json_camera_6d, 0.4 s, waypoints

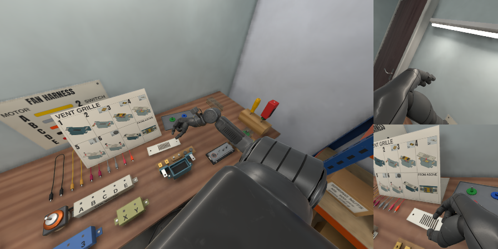R -61 55 663, -57 80 17, -56 -53 63, 11, tips 15 29 125, 15 67 126, 7 44 74, -10 40 66, -22 39 59. L -508 -6 67, -34 -48 81, 91 5 41, 96, tips 15 12 123, 21 -106 124, 4 -106 125, -13 -107 122, -28 -104 102. Base. Head -42 47. Camera 639, 1 -68 -74
{"right": {"position": [-0.061, 0.055, 0.663], "rotation": [-0.599, -0.264, -0.756, -0.564, -0.532, 0.632], "gripper": 0.011, "thumb": [0.015, 0.029, 0.125], "index": [0.015, 0.067, 0.126], "middle": [0.007, 0.044, 0.074], "ring": [-0.010, 0.040, 0.066], "little": [-0.022, 0.039, 0.059]}, "left": {"position": [-0.508, -0.006, 0.067], "rotation": [0.233, -0.878, -0.419, 0.913, 0.048, 0.406], "gripper": 0.096, "thumb": [0.015, 0.012, 0.123], "index": [0.021, -0.106, 0.124], "middle": [0.004, -0.106, 0.125], "ring": [-0.013, -0.107, 0.122], "little": [-0.028, -0.104, 0.102]}, "base": [0.000, 0.000, 0.000], "head": [-0.741, 0.820]}

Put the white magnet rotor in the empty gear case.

{"right": {"position": [0.074, 0.027, 0.703], "rotation": [-0.708, -0.219, -0.672, -0.439, -0.608, 0.661], "gripper": 0.012, "thumb": [0.015, 0.028, 0.124], "index": [0.015, 0.067, 0.125], "middle": [0.007, 0.044, 0.074], "ring": [-0.010, 0.040, 0.066], "little": [-0.021, 0.038, 0.059]}, "left": {"position": [-0.507, -0.006, 0.067], "rotation": [0.233, -0.878, -0.419, 0.913, 0.048, 0.406], "gripper": 0.096, "thumb": [0.015, 0.012, 0.123], "index": [0.021, -0.106, 0.124], "middle": [0.004, -0.106, 0.125], "ring": [-0.013, -0.107, 0.122], "little": [-0.028, -0.104, 0.102]}, "base": [0.000, 0.000, 0.000], "head": [-0.740, 0.819]}
